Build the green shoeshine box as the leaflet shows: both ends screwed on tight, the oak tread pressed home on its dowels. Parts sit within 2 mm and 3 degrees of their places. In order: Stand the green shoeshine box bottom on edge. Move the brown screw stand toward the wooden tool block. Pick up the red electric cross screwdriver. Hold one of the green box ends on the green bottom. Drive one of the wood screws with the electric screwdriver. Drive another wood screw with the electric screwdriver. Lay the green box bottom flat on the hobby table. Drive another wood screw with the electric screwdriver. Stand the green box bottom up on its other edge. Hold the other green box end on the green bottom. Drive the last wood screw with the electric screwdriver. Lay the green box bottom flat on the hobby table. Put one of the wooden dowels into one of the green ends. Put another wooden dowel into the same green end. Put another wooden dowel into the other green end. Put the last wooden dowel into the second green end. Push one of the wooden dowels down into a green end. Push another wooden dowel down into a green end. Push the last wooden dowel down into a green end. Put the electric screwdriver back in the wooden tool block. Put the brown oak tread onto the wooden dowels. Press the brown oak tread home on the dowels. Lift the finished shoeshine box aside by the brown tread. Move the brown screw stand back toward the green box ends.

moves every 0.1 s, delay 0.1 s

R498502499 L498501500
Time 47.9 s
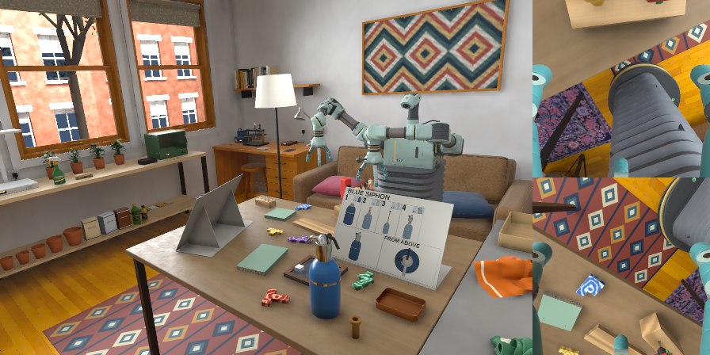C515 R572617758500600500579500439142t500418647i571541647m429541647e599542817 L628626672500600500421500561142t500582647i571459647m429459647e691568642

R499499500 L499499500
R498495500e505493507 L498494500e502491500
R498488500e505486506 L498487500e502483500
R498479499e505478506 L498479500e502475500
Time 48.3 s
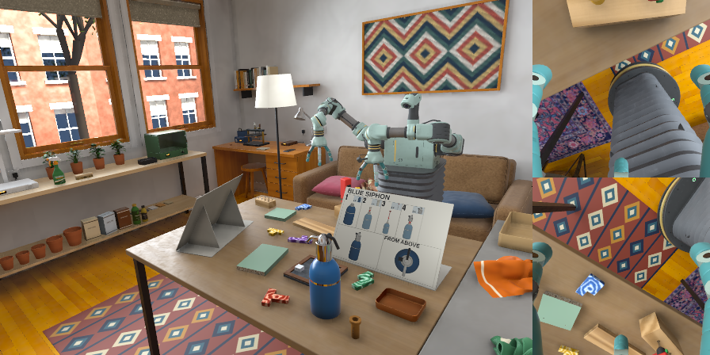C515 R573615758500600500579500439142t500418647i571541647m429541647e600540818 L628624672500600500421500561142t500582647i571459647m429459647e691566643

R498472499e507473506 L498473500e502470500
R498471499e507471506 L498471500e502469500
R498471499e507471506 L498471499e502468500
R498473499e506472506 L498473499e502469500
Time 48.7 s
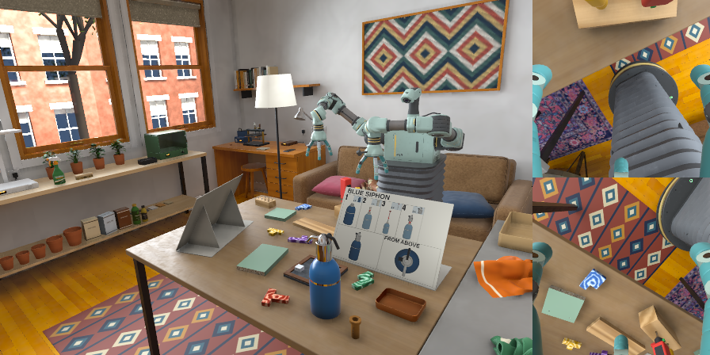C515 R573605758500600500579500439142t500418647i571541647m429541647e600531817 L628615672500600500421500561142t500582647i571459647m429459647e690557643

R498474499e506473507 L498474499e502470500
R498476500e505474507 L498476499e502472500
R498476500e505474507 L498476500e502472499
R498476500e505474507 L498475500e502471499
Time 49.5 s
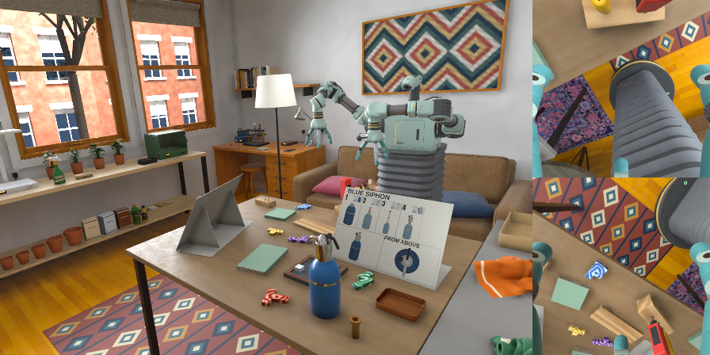C515 R572588758500600500579500439142t500418647i571541647m429541647e600514817 L628597672500600500421500561142t500582647i571459647m429459647e690540643

R498475499e505474508 L498476499e502471499
R498478499e504475508 L498478500e501473499
R498484500e503479508 L498484500e501478498
hold
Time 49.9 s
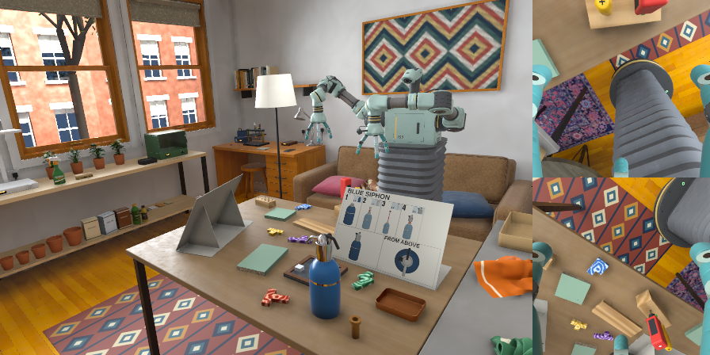C515 R572580758500600500579500439142t500418647i571541647m429541647e600505817 L628590672500600500421500561142t500582647i571459647m429459647e690532642

hold
hold
hold
hold
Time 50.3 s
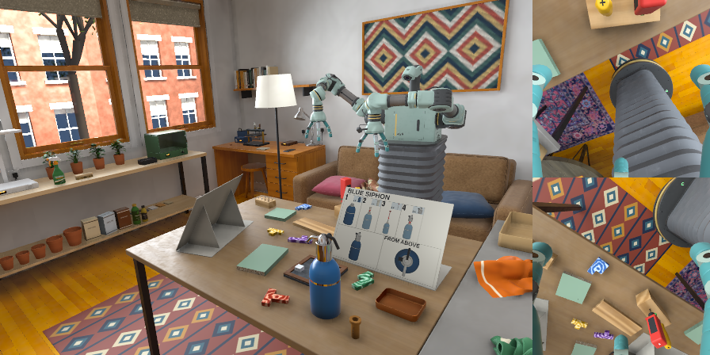C515 R572580758500600500579500439142t500418647i571541647m429541647e599504817 L628589672500600500421500561142t500582647i571459647m429459647e690531642

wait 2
R498501499t500498499i502501499m498501499
Rt500490495i509505495m491505495
Rt500481488i518510489m482510489
Rt500477483i521512484m479512484
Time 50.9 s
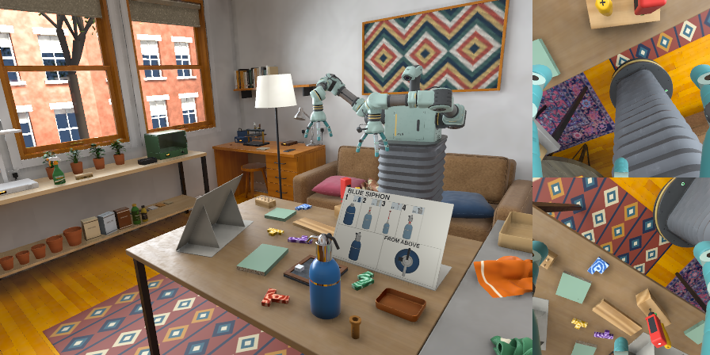C515 R572579758500600500579500439142t500408641i579545642m421545642e599504817 L628589672500600500421500561142t500582647i571459647m429459647e690531642

Rt500483485i517510486m483510486
hold
Rt500497497
hold
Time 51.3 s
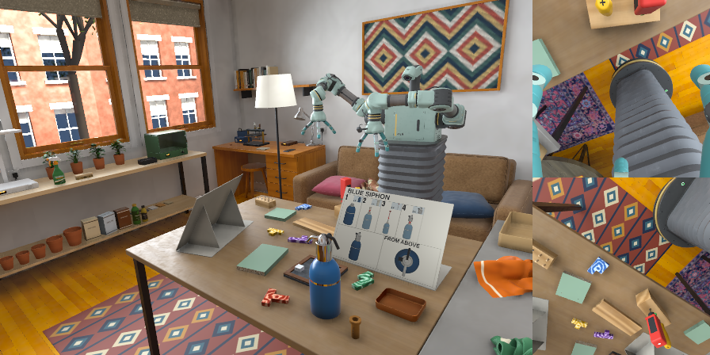C515 R572579758500600500579500439142t500391627i596555629m404555629e599504817 L628589672500600500421500561142t500582647i571459647m429459647e690531642

hold
L503500496500496500500
L512499489500489500500
L525497479500479500500
L539496469500469500500
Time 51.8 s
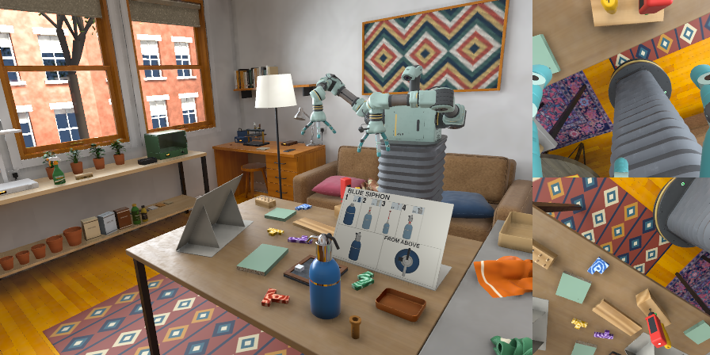C515 R572579758500600500579500439142t500391627i596555629m404555629e599504817 L632588669499600500415500553142t500582647i571459647m429459647e694530639

L548495463500462499500
L553494460500459499500
L553494460500458499500
L553494460500457500500
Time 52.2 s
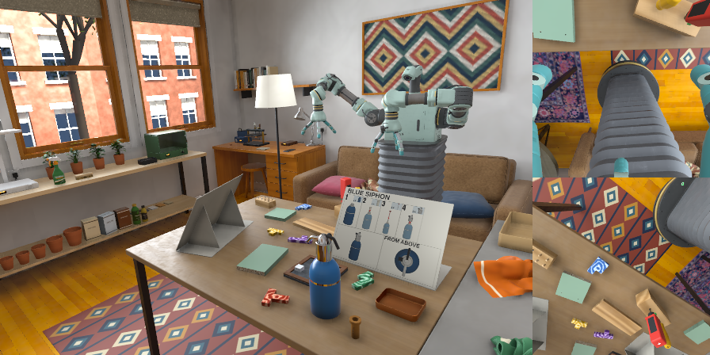C515 R573579758500600500579500439142t500391627i596555629m404555629e599504817 L647586659500600500401500517142t500582647i571459647m429459647e707530632

L553494460501457500500
L554494459501457499500
L554494459500458499500
L554494459500458499500
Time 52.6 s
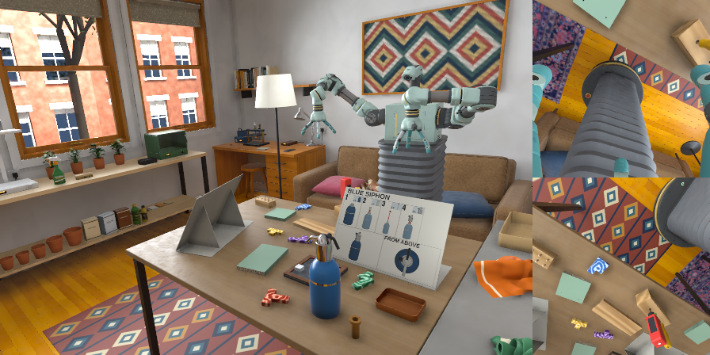C515 R573579758500600500579500439142t500391627i596555629m404555629e599504817 L668584644499600500407499463142t500582647i571459647m429459647e733531624

L553494460500458499500
L554494460500457499500
L553494460500457499500
L553493459500458499500
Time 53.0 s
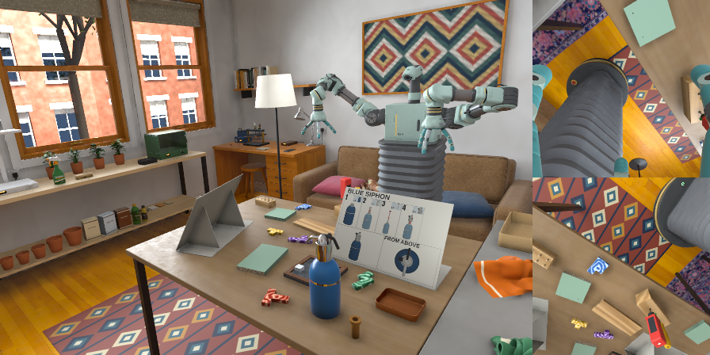C515 R573579758500600500579500439142t500391627i596555629m404555629e599504817 L687582632499600500436500423142t500582647i571459647m429459647e753533623

L553494459500458499500
L554494459500458499500
L554494460500458499500
L554494460500457499500
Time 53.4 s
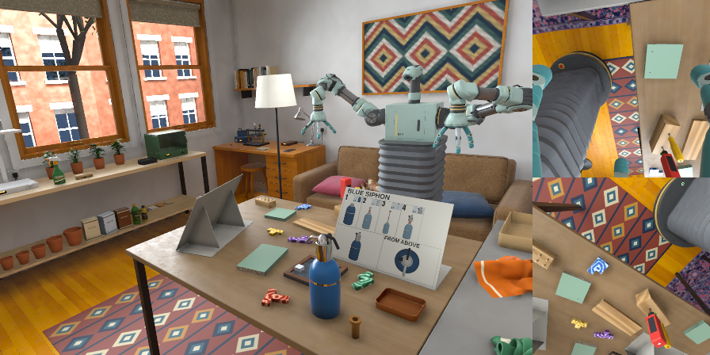C515 R573579758500600500579500439142t500391627i596555629m404555629e599504817 L705579619500600500479500402142t500582647i571459647m429459647e771535626

L548494463500462499500
L539495469500468499500
L526497479500479499500
hold
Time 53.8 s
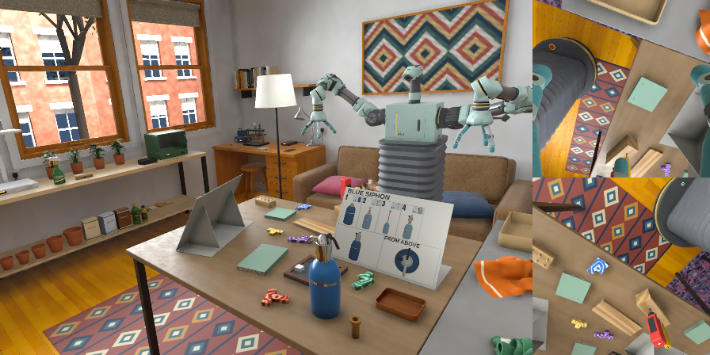C515 R573579758500600500579500439142t500391627i596555629m404555629e599504817 L720577608500600501518501402142t500582647i571459647m429459647e781537629

hold
hold
hold
L499501500500500500500
hold
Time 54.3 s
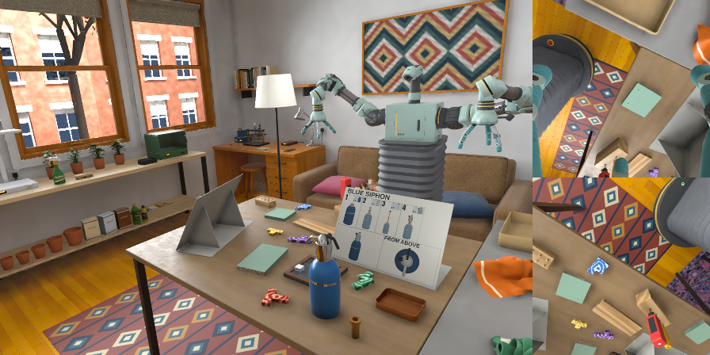C515 R572579758500600500579500439142t500391627i596555629m404555629e599504817 L721577607500600500521500402142t500582647i571459647m429459647e782537629

hold
L498500499
hold
R495502499499501501500
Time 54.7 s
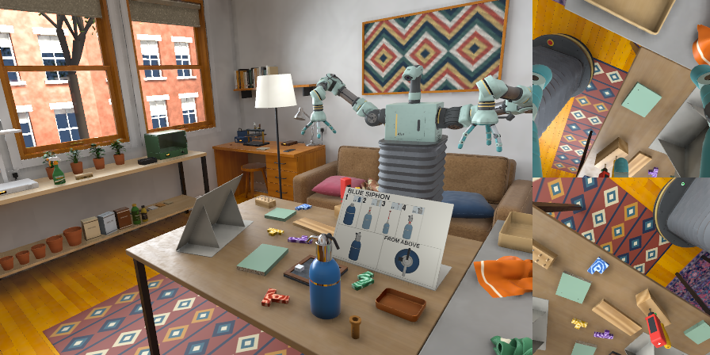C515 R573579758500600500579500439142t500391627i596555629m404555629e599504817 L722577607500600500521500402142t500582647i571459647m429459647e782537629

R492503499499502501500
R489505500498503503500
R485506500497504504500 L498501500
R482507500496505505500
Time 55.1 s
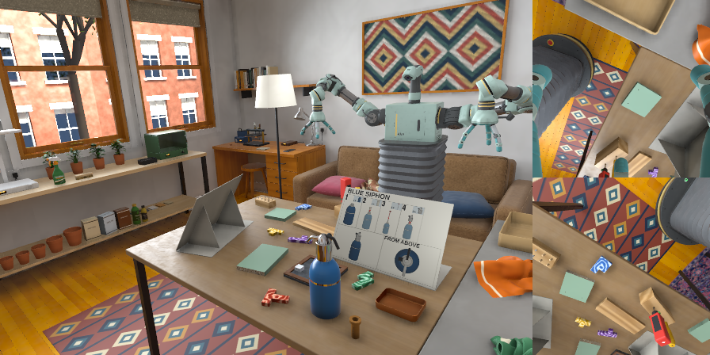C515 R570580758497600498577501437142t500391627i596555629m404555629e598506818 L722577607500600500521500402142t500582647i571459647m429459647e782537629

R479508500495506506500e506505513
R475509500495507507500
R472510500494508508500
R470510501493509509500
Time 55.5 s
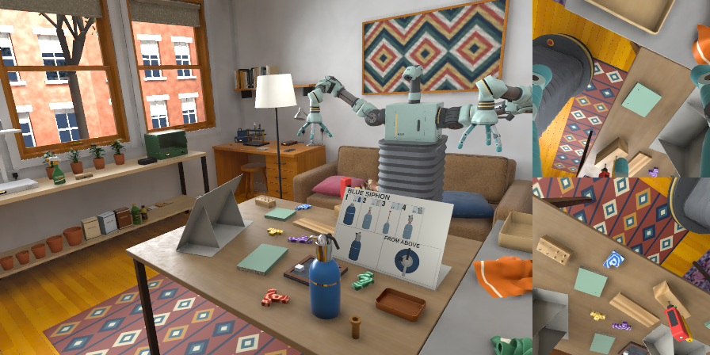C515 R563583758490599492572502431142t500391627i596555629m404555629e598508820 L722577607500600500521500402142t500582647i571459647m429459647e782537629

R467511501492509510500e505511518
R465512501491509511500e504512517
R462512500490509512500e504512517
R461512500489509512500e503515518
